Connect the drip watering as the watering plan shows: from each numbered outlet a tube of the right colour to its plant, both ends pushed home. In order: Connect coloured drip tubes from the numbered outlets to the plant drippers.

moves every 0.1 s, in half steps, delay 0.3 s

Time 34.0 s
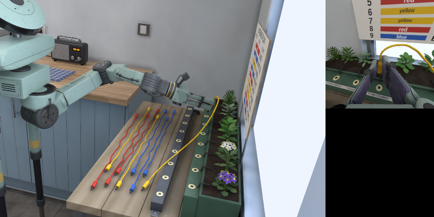C524 R558615529597526500500501400012e442615599

R500508500
hold
hold
hold
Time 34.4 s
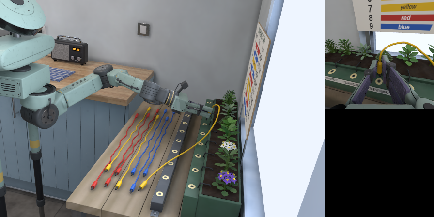C524 R558621529597526500500500400012e443618599

hold
hold
hold
hold
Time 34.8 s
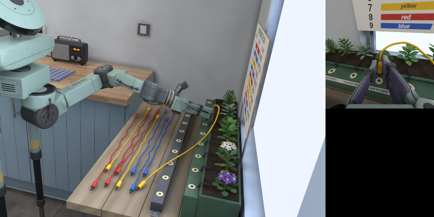C524 R558622529597526500500500400012e443618599

hold
hold
R498506501
R496512501
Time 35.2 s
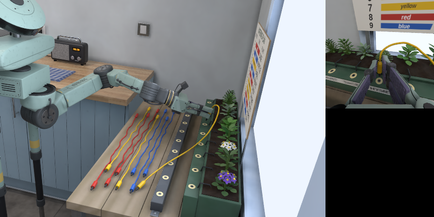C524 R558621529597526500500500400012e443618599

R496516501
R498516501
R500516500
R500516500
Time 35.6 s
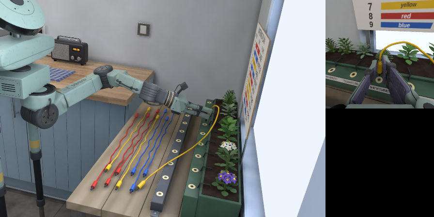C524 R557623529597526500500500400012e442619600

R496514499
R492512501
R490516501
R492520501501500502500
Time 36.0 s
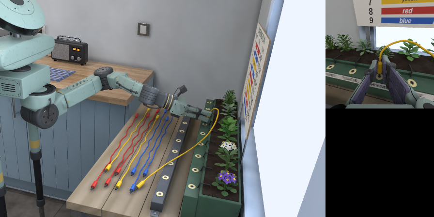C524 R557626530597526500500500400012e443622600

R494522500501500502500
R496522501500500500500
R498524501500500500500
R500526500500500500500
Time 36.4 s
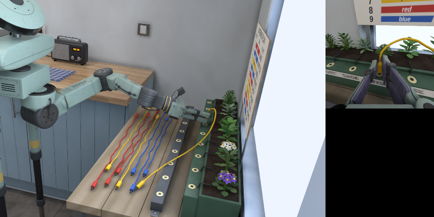C524 R555628530597524500500500400012e442623601

R500526500
R500520500
hold
hold
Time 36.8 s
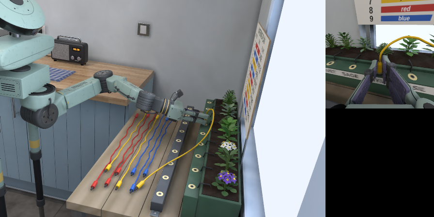C524 R555629530598520500500500400012e442626602

R500510500
R500502500
hold
R500502500
hold
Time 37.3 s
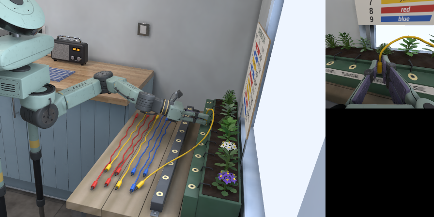C524 R555629530598521500500500400012e442626602

hold
R500502500501500502510
R500502500501500502509
R500500500
hold
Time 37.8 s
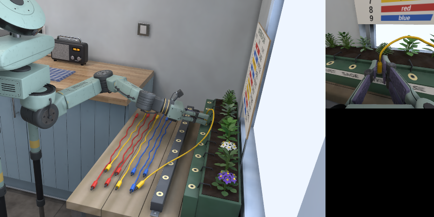C524 R555629530598522500500500400011e442625602

R490494501
R475486500
R462464500
R458436501
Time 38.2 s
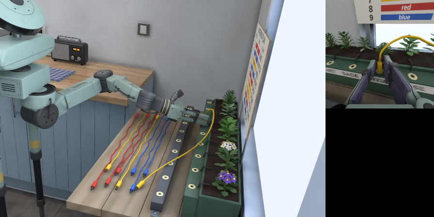C524 R555629530597523500500500400021e441625602

R468414500
R485402499
R492408488496498506500
R488426468486496515500e524462469
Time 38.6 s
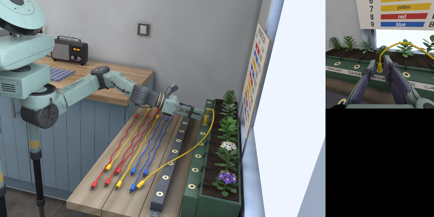C524 R547619530597522500500500400021e436617604

R476450445478496528500e545474456
R467480424471494541500e558476444
R458502408469492548500e573486426
R451510392467490555500e578484410
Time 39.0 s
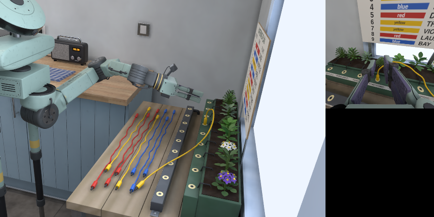C524 R544601525595530500502493400021e440608597

R446518383466486559500e570474398
R441524376470484562500e563468387
R440530372475482565500e556474381
R439536370477478564500e552482374
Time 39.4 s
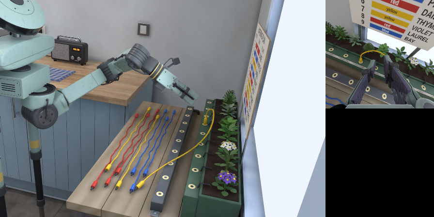C524 R534602505578562494514473405021e455604579

R441540376482472561500e542492375
R444544386488470554500e528494384
R449544393493468549500e518498393
R454544403494464542500e515506403
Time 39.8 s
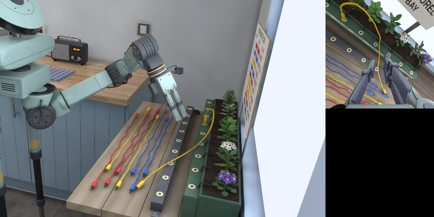C524 R521609477542590488543469415021e466600553

R461546418498462534500e513514416
R471544436504462524500e509516430
R480538458508464518500e503512444
R492534482511468513500
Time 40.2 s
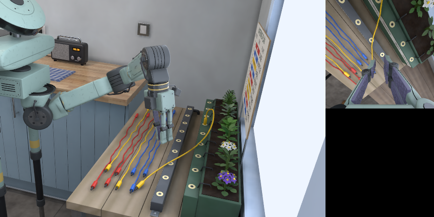C524 R510618455512599490571485432021e470600531

R499528498511478507500
R500522500
R500514500
R501506502500500500500
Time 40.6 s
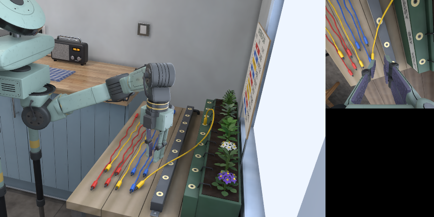C524 R507626447500600499587499452021e470603522

hold
hold
R494514502500506500500
R487532504500510500500
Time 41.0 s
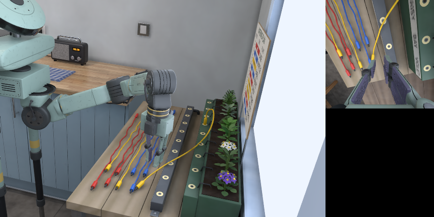C524 R507629447500600500589500454021e471604522

R480548509500514500500
R478554509500516500500e512524536
R480548509500516500500e508520531
R483538507500512500500e507518523
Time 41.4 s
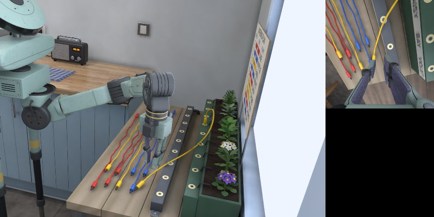C524 R505633448500600500586500449021e473607526

R490522503499506503500
R498506501499502503500
R500500500
hold
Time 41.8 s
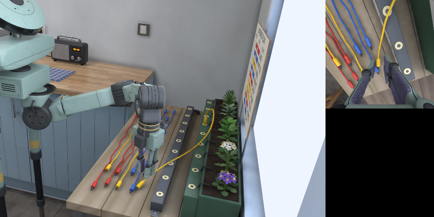C524 R501643450501600500581500441021e474611531

R500500500500500500497
R498506501
R497514499
R497522499500502500500
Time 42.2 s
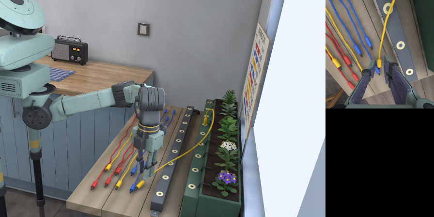C524 R501643450500600500580500440021e474611531

R497528499
R497530499
R500528500
R500522500
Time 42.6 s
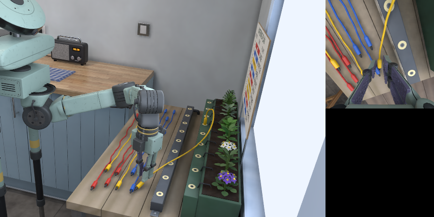C524 R500647450500600500580500440018e475614532

R500518500e501500502
R500510500e499498503
hold
hold
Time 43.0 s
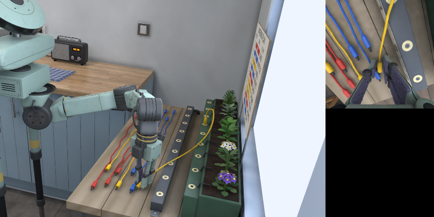C524 R500652450500600500580500440018e476616533

R500502500500500500482
hold
hold
hold
